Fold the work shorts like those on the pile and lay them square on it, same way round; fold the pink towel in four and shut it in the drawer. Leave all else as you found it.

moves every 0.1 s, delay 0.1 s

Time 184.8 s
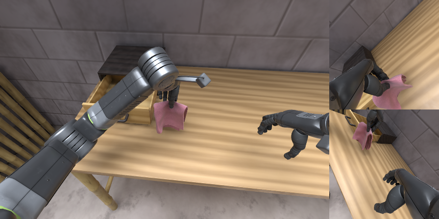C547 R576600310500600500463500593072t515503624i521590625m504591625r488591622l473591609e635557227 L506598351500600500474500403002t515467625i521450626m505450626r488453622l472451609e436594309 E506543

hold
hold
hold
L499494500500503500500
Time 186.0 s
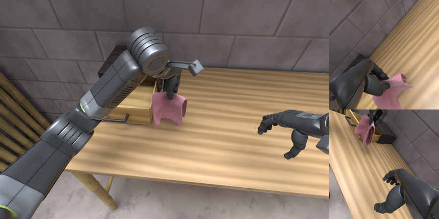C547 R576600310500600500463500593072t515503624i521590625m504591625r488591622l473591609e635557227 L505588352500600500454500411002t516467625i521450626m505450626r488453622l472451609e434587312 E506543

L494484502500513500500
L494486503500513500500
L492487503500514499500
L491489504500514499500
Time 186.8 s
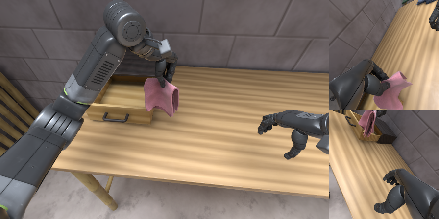C547 R576600310500600500463500593072t515503624i521590625m504591625r488591622l473591609e635557227 L498578356500600500424500435002t518467625i521450626m505451626r488453622l472451609e428581313 E506543

L483492506500515500500
L482494506500515499500t503456476
L482495506500515500500
L481496506500515500500
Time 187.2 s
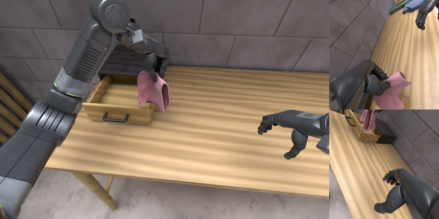C547 R576600310500600500463500593072t515503624i521590625m504591625r488591622l473591609e635557227 L492576359500600500412500453001t519466625i521449626m505451626r488453622l472451609e425579313 E506543

L482497506500514500500
L482498506500514500500
L481498505500514500500
L480498505500514500500
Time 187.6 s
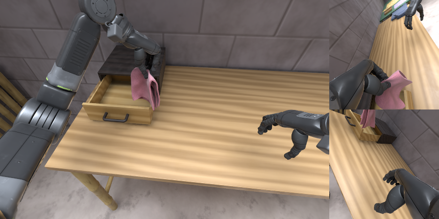C547 R576600310500600500463500593072t515503624i521590625m504591625r488591622l473591609e635557227 L485575361500600500404500471001t519466625i521449626m505451626r488453622l472451609e423576313 E506543

L481498505500513500500
L482499505500512500500e491488501
L482499505500511500500e488486500
L481498504500511500500e490487500
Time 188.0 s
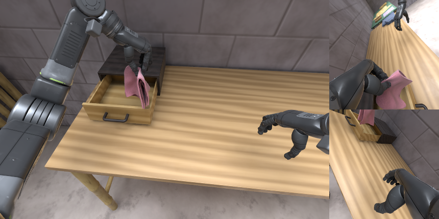C547 R576600310500600500463500593072t515503624i521590625m504591625r488591622l473591609e635557227 L478575364500600500401500489000t520466625i521449626m505452625r488453622l472451609e420572314 E506543

L483498503500511500500e493488500
L484499503500510500500t501457476e494489500
L485499503500509500500e494489500
L486499503500508500500e496490500
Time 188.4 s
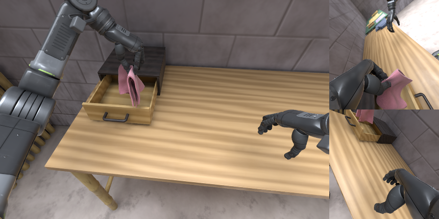C547 R576599310500600500463500593072t515503624i521590625m504591625r488591622l473591609e635557227 L472574366500600500400500503000t521465625i521448626m505452625r488453622l472451609e417567314 E506543

L488499503500506500500e496490500
L492498501500504500500
hold
hold
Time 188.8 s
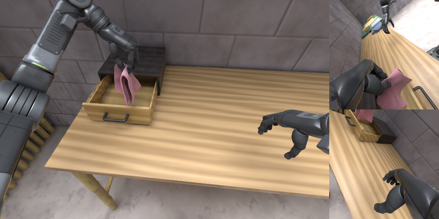C547 R577599310500600500463500593072t515503624i521590625m504591625r488591622l473591609e635557227 L468574367500600500401500511000t521465625i521448626m505452625r488453622l472451609e416565314 E506543

hold
hold
hold
B502503500
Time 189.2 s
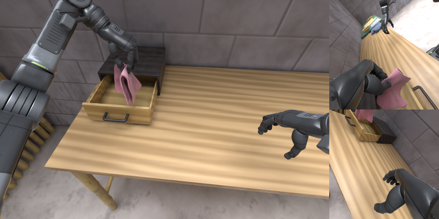C547 R576599310500600500463500593072t515503624i521590625m504591625r488591622l473591609e635557227 L468574367500600500401500511000t521465625i521448626m505452625r488453622l472451609e416565314 E506543

B507512500
B514526499
B521539499
B526547499
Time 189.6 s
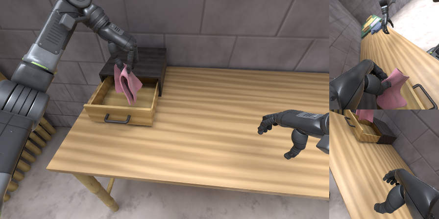C546 R575600310500600500463500593072t515503624i521590625m504591625r488591622l473591609e630557230 L467574367500600500401499511000t521465625i521448626m505452625r488453622l472451609e411565317 E506543

B527549499
B525545499
B520535499
R504499496500500501500 L504497496501500500500 B511520499
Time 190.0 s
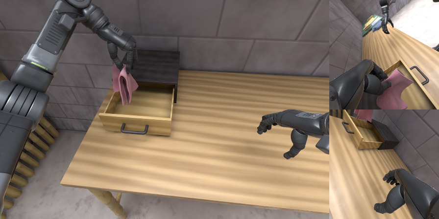C547 R577599309501600500463501593072t515503624i521590625m504591625r488591622l473591609e635557226 L468575367501600499401501511000t521465625i521448626m505452625r488453622l472451609e417565314 E506543

hold
hold
L503497497
hold
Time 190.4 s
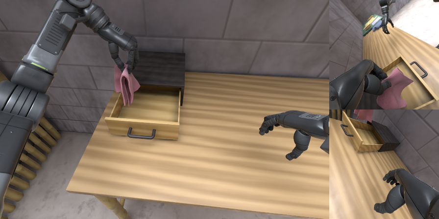C547 R577599309500600500463500593072t515503624i521590625m504591625r488591622l473591609e635556226 L468574366500600500401500511000t521465625i521448626m505452625r488453622l472451609e416565314 E506543

hold
R497499502
hold
hold
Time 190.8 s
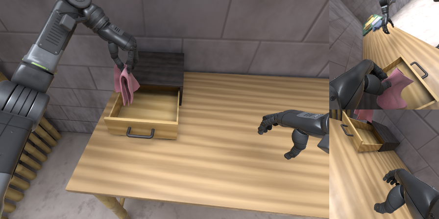C547 R577599310500600500462500593072t515503624i521590625m504591625r488591622l473591609e635557226 L468575367501600500401501511000t521465625i521448626m505452625r488453622l472451609e416565313 E506543

hold
hold
hold
hold
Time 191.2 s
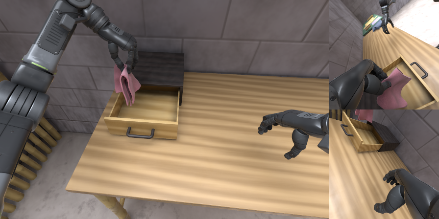C547 R577599310500600500462500593072t515503624i521590625m504591625r488591622l473591609e635557227 L468574367500600500401500511000t521465625i521448626m505452625r488453622l472451609e416565314 E506543

E501500
E509500
E521500
E527500
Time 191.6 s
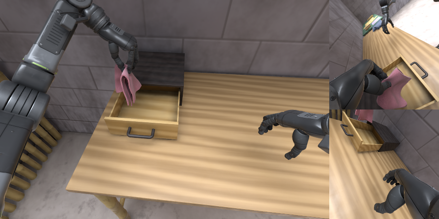C547 R578599309500600500464500593072t515503624i521590625m504591625r488591622l473591609e635557224 L470574367500600500401500512000t521465625i521448626m505452625r488453622l472451609e417565315 E507543

hold
hold
hold
hold
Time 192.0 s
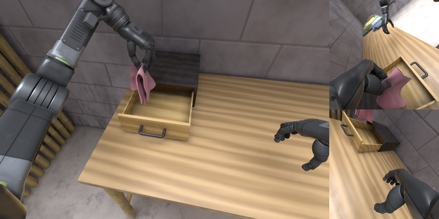C547 R584599302500600500472500596072t515503624i521590625m504591625r488591622l473591609e634557213 L482574369500600500402500520000t521465625i521448626m505452625r488453622l472451609e425565321 E511543

hold
hold
hold
hold
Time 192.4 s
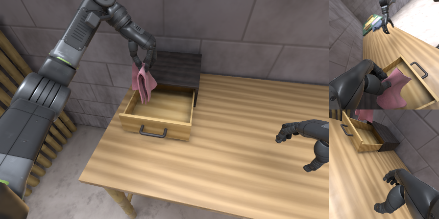C547 R584599301500600500472500596072t515503624i521590625m504591625r488591622l473591609e634557213 L482574369500600500402500521000t521465625i521448626m505452625r488453622l472451609e425565322 E511543

hold
L493499500
L488499502
L482500503
L480501503e489496498
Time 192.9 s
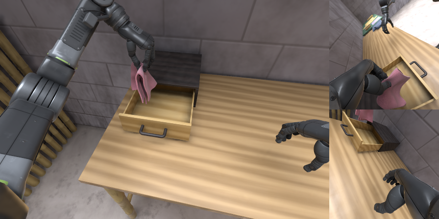C547 R584599301500600500472500596072t515503624i521590625m504591625r488591622l473591609e634557213 L480575370500600500402500521000t521465625i521448626m505452625r488453622l472451609e423565321 E511543

L478502504e484493496
L477503504
L475504505
L475506505
